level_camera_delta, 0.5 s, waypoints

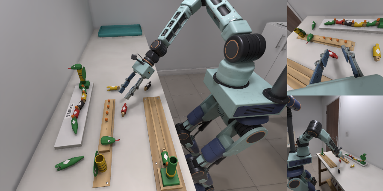R -99 492 631, -62 65 -45, -59 0 81, 52. Base. Camera 589, -1 63 77, 100 1 0

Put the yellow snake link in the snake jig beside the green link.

R420535655499552502500 B500500500
